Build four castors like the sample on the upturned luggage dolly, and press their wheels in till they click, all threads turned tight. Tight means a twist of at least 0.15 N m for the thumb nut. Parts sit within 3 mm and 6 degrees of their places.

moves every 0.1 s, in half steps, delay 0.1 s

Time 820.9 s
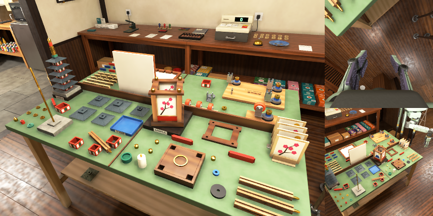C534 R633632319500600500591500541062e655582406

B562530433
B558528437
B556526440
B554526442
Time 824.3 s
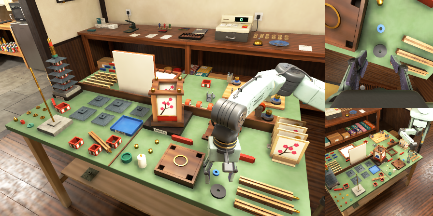C534 R540639356500600500599500489062e607587415

R504562497
R502562498
R502552498
R500534500
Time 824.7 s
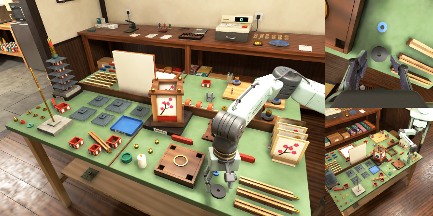C534 R541650355500600500600500497062e606592417

R500518500
hold
R500500500
hold
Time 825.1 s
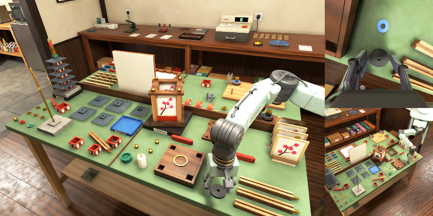C534 R541655355500600500600500497062e606594417

R500498500500498500482
hold
R500500500
hold
hold
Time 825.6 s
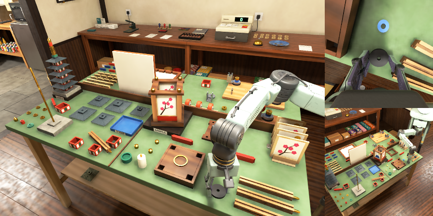C534 R541655355500600500600500497050e606594417

hold
R500498500500500500493
R500478500
R500454500500500500504e504474497
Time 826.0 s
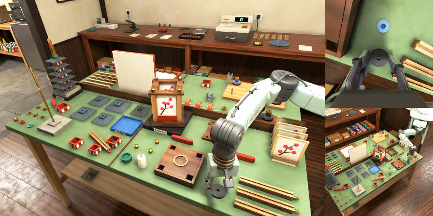C534 R541655355500600500600500497049e606594417

R500424500e507458493
R502408502e509454491
R510414515e516460502
R522436533e527470522
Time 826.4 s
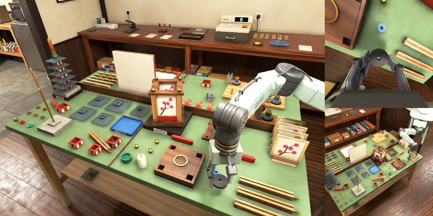C534 R541639355500600500600500497049e607587416

R539466558e544482546
R550488577e560494564
R557500586e569502572
R554502580e566504563
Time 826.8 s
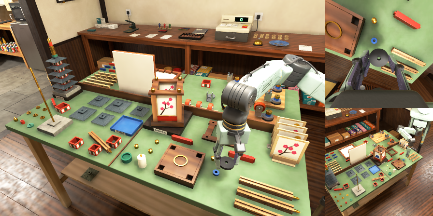C534 R548633366499600500600501497049e616583425

R542506560e550504545
R529510542
R511508520
R503504506
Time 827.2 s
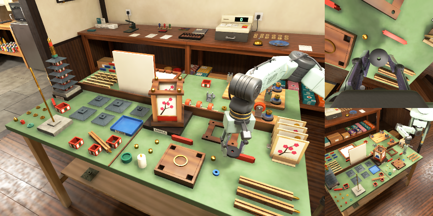C534 R557634380500600500600500497049e627584435

hold
hold
R500500500 B500499499
B504496489
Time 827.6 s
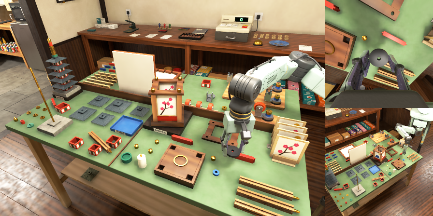C534 R557634380500600500600500497049e628584435

B510491474
B515487463
B515486463
B509491476
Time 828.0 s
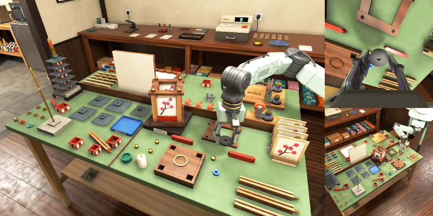C534 R554634397500600500599500490049e629584445

hold
B500500499
B501500499
B502498496
